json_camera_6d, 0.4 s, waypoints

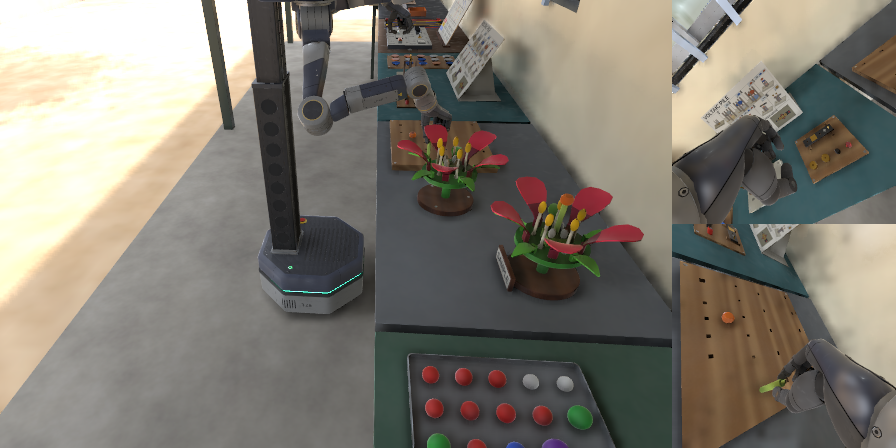R 308 -279 1383, 2 82 58, 76 -39 52, 2, tips 15 33 125, 16 57 126, 6 44 74, -10 40 66, -22 39 59. L 272 -807 1816, 1 81 58, -100 -4 8, 11, tips 17 -28 107, 17 -65 108, 6 -43 74, -10 -40 66, -21 -39 59. Base. Camera 1519, -2 -81 -58
{"right": {"position": [0.308, -0.279, 1.383], "rotation": [-0.650, -0.429, 0.627, 0.760, -0.389, 0.521], "gripper": 0.002, "thumb": [0.015, 0.033, 0.125], "index": [0.016, 0.057, 0.126], "middle": [0.006, 0.044, 0.074], "ring": [-0.010, 0.040, 0.066], "little": [-0.022, 0.039, 0.059]}, "left": {"position": [0.272, -0.807, 1.816], "rotation": [-0.086, 0.582, -0.809, -0.996, -0.043, 0.076], "gripper": 0.011, "thumb": [0.017, -0.028, 0.107], "index": [0.017, -0.065, 0.108], "middle": [0.006, -0.043, 0.074], "ring": [-0.010, -0.040, 0.066], "little": [-0.021, -0.039, 0.059]}, "base": [0.000, 0.000, 0.000]}

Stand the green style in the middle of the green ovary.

{"right": {"position": [0.308, -0.288, 1.377], "rotation": [-0.650, -0.429, 0.627, 0.760, -0.388, 0.522], "gripper": 0.000, "thumb": [0.016, 0.045, 0.121], "index": [0.018, 0.047, 0.122], "middle": [0.006, 0.044, 0.070], "ring": [-0.010, 0.040, 0.062], "little": [-0.020, 0.040, 0.055]}, "left": {"position": [0.272, -0.807, 1.816], "rotation": [-0.086, 0.582, -0.808, -0.996, -0.043, 0.076], "gripper": 0.011, "thumb": [0.017, -0.028, 0.107], "index": [0.018, -0.065, 0.108], "middle": [0.006, -0.043, 0.074], "ring": [-0.010, -0.040, 0.066], "little": [-0.021, -0.039, 0.059]}, "base": [0.000, 0.000, 0.000]}
